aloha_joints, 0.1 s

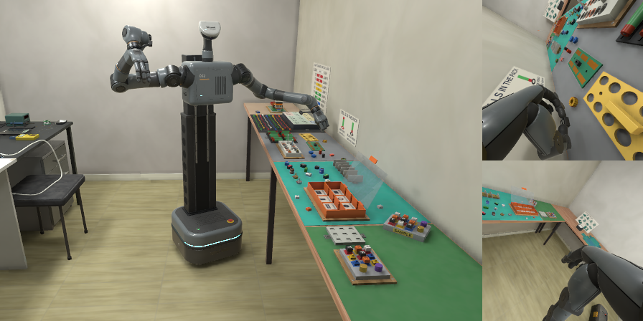R joints -29 76 76 128 98 -99 20, 352 -458 434, 0 0 -100, 100 0 0, 96, tips 17 -13 122, 29 106 123, 6 107 125, -18 107 121. L joints -37 51 34 99 79 -45 -58, 349 684 54, 20 36 -91, -94 33 -7, 4, tips 17 -30 108, 25 -57 110, 6 -44 66, -13 -41 59. Torso joints 682. Base. Camera 2063 -862 644, -83 45 -34, 47 88 2
[-0.638, 0.892, 0.601, 1.720, 1.373, -0.781, -1.010, 0.04, 0.017, -0.030, 0.108, 0.025, -0.057, 0.110, 0.006, -0.044, 0.066, -0.013, -0.041, 0.059, -0.513, 1.323, 1.319, 2.234, 1.703, -1.724, 0.355, 1.00, 0.017, -0.013, 0.122, 0.029, 0.106, 0.123, 0.006, 0.107, 0.125, -0.018, 0.107, 0.121, 0.682, 0.000, 0.000, 0.000]

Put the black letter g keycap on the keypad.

[-0.711, 0.842, 0.588, 1.913, 1.166, -0.754, -0.748, 0.00, 0.018, -0.035, 0.106, 0.025, -0.053, 0.107, 0.006, -0.044, 0.066, -0.013, -0.042, 0.059, -0.513, 1.323, 1.319, 2.233, 1.704, -1.723, 0.355, 1.00, 0.017, -0.013, 0.122, 0.029, 0.106, 0.124, 0.006, 0.107, 0.125, -0.018, 0.107, 0.121, 0.682, 0.000, 0.000, 0.000]
